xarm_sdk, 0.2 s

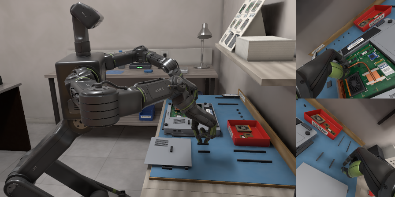R 457 -335 81, 0 0 -100, 97 -24 0, 0, tips 15 37 124, 16 56 126, 6 43 75, -10 40 66, -22 39 59. L 519 93 70, 0 -7 -100, -97 24 -1, 1, tips 14 -37 124, 23 -52 125, 6 -53 125, -10 -43 56, -22 -42 51. Base. Camera 205 -1072 485, 8 95 -31, 100 -9 -3
right.set_servo_cartesian([456.6, -335.1, 80.8, -179.8, -0.1, 76.4])
right.set_gripper_position(0)
right.move_thumb(15.3, 37.0, 123.9)
right.move_index(16.0, 56.1, 125.5)
right.move_middle(6.4, 43.5, 74.6)
right.move_ring(-9.9, 40.1, 66.1)
right.move_little(-21.6, 38.9, 59.2)
left.set_servo_cartesian([519.1, 92.5, 69.8, -179.2, -3.9, -104.0])
left.set_gripper_position(6)
left.move_thumb(14.0, -37.3, 123.8)
left.move_index(22.9, -52.5, 125.5)
left.move_middle(5.6, -53.5, 124.7)
left.move_ring(-10.4, -43.1, 55.8)
left.move_little(-21.9, -41.7, 51.3)
base.move(0.0, 0.0, 0.0)

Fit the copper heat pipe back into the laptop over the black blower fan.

right.set_servo_cartesian([456.5, -334.4, 80.8, -179.8, 0.0, 76.4])
right.set_gripper_position(2)
right.move_thumb(15.5, 37.1, 123.9)
right.move_index(16.0, 56.6, 126.0)
right.move_middle(6.3, 43.5, 74.7)
right.move_ring(-9.9, 40.1, 66.4)
right.move_little(-21.4, 38.8, 59.2)
left.set_servo_cartesian([519.2, 93.3, 61.3, -179.1, -4.0, -104.1])
left.set_gripper_position(0)
left.move_thumb(17.5, -58.1, 115.7)
left.move_index(20.8, -42.0, 121.2)
left.move_middle(5.2, -45.1, 120.7)
left.move_ring(-10.6, -43.5, 55.5)
left.move_little(-21.4, -41.3, 51.7)
